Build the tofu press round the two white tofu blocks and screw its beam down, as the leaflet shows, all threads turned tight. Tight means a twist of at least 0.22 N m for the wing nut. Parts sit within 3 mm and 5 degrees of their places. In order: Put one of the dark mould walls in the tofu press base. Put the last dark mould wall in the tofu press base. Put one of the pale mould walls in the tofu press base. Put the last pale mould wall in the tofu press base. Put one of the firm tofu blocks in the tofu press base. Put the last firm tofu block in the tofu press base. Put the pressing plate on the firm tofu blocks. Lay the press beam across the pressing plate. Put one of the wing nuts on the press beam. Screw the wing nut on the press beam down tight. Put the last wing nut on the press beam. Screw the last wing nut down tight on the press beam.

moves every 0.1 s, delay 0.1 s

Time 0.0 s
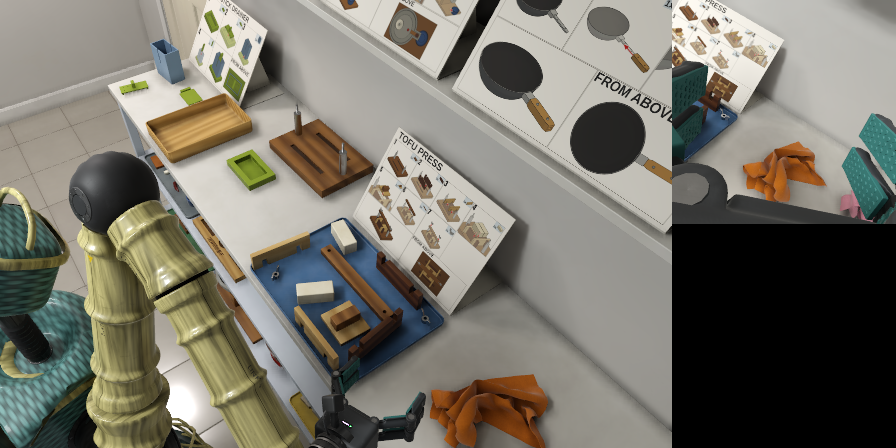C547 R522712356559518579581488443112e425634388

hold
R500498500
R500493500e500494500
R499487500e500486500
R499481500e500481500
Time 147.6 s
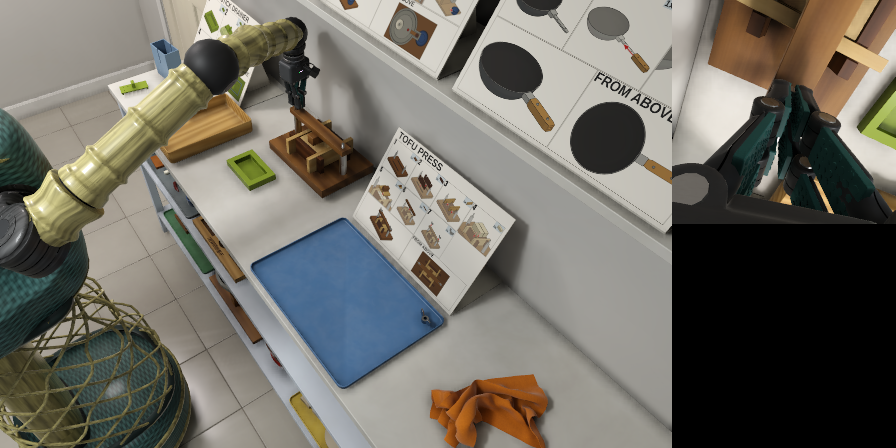C547 R468758619499600500424499435003e434660512

R501500500
hold
R501500500500503500520
hold
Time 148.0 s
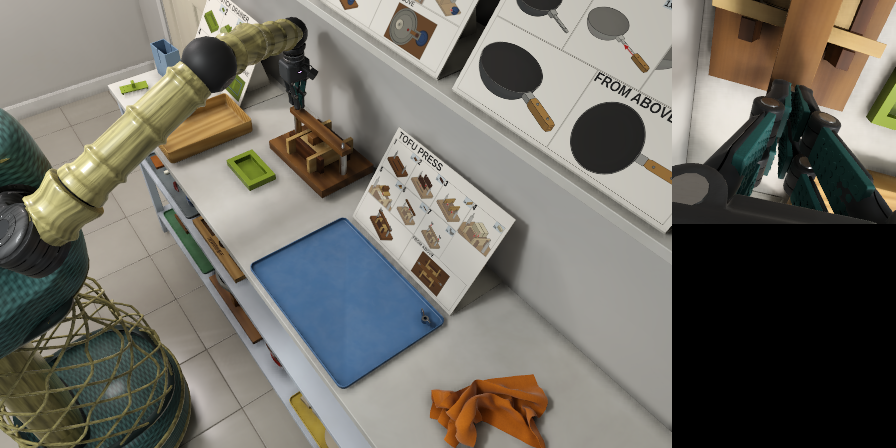C547 R468758619499600500420499440003e433659512

hold
hold
hold
hold
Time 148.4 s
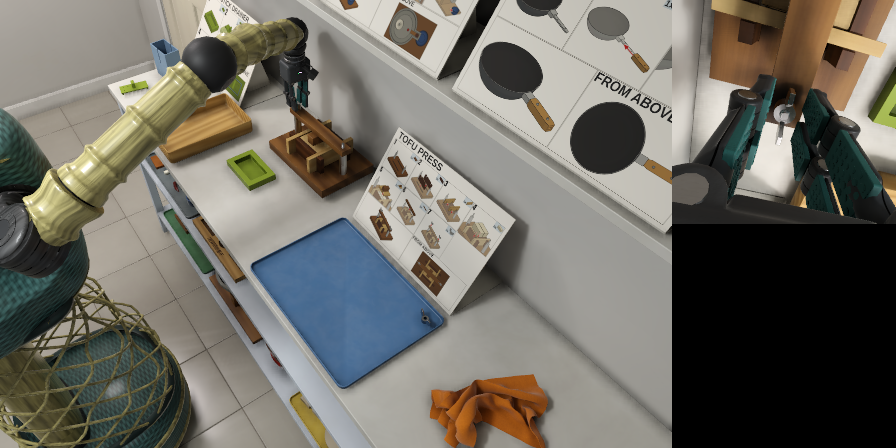C547 R469758619499600500418499442026e433659512

hold
hold
R499499500
hold
R499499500
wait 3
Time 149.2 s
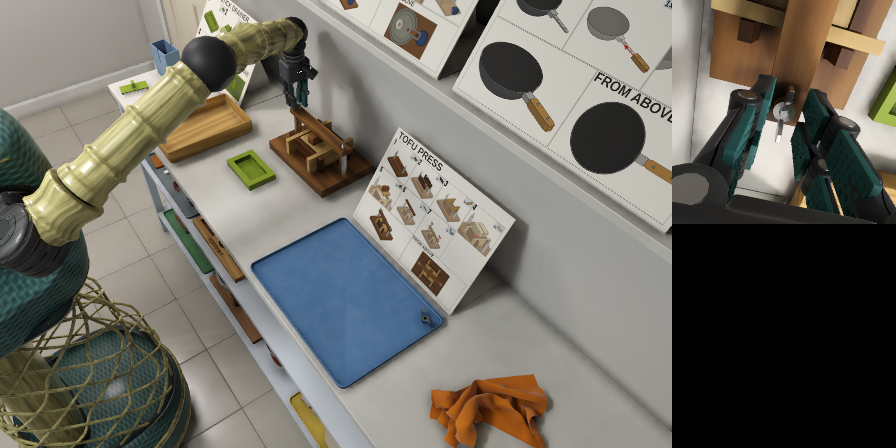C547 R468758619499600500418499442026e433659512

R499486499e500495496
R501474495500500499500e499486491
R510479477501501495500e502475477
R519492460502503492500
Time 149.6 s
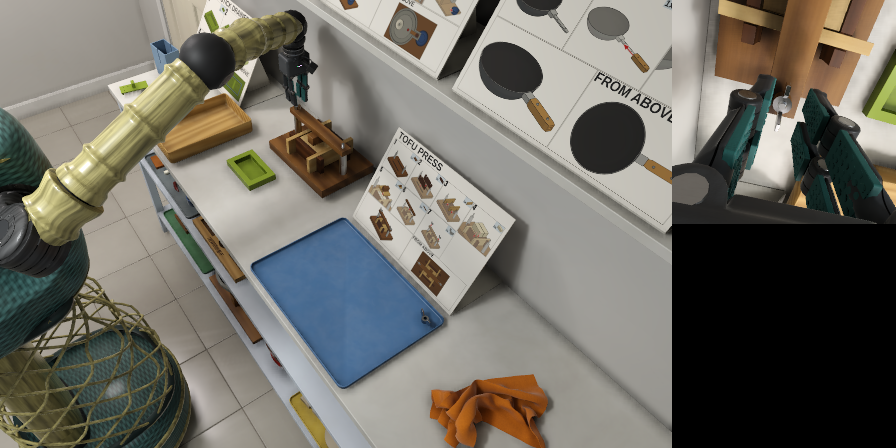C547 R469751618501600500418501443026e433656510

R525500451503503492500
R525502451503503492500
R524503451502503492500
R524503451501502492500e503479464
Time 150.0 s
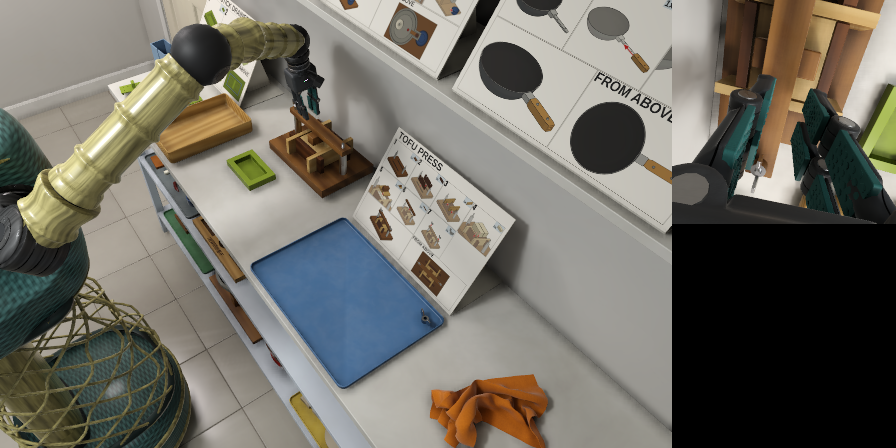C547 R480751597514599504417514447026e435643494

R524503451501502493500
R525505450501502494500
R525505450500502495500
R524504451499502496500e503490471
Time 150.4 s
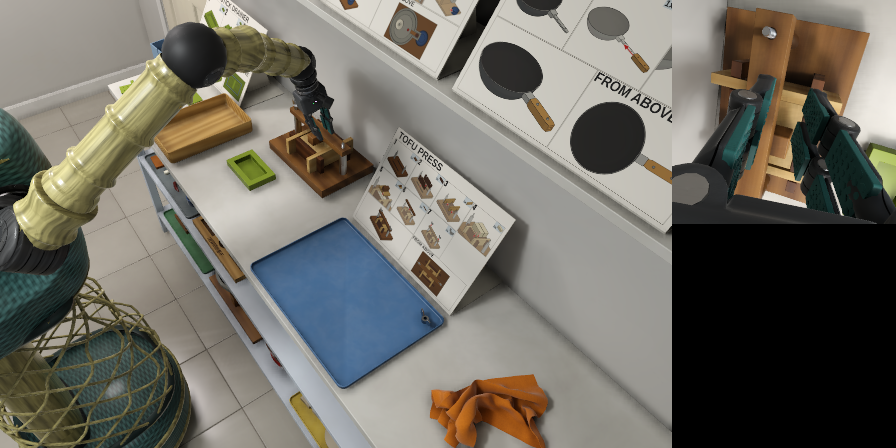C547 R491753575524597506417524450026e436634479

R523505452498502496500e504493472
R524506452498501497500e504494474
R524506452497501497500e504495475
R523506452496502498500
